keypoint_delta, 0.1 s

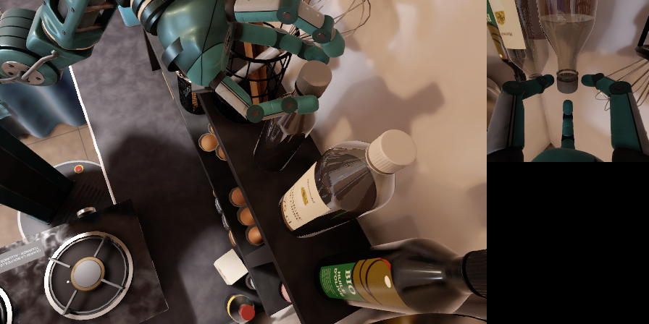R 107 255 203, 96 0 -27, 23 -50 83, 51, tips 0 -34 153, 29 17 152, -29 17 152. Camera 1093, 12 93 36, 99 -13 0

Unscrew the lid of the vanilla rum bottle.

R498500501501498504499503496t500503499i498499500m502499500
